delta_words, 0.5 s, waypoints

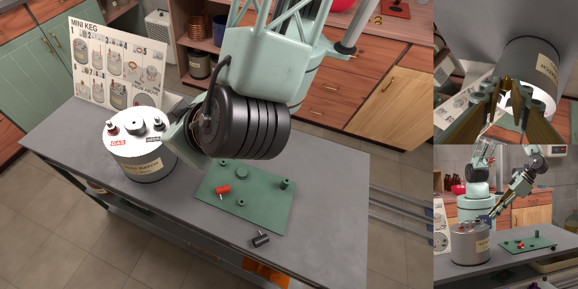R -108 448 348, -42 74 53, -59 22 -77, 20. Camera 671, 1 82 57, 100 -1 0

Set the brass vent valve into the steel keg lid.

R left 49 up 25 away 18 tipaway 13 cw 3 tipleft 23 close 8
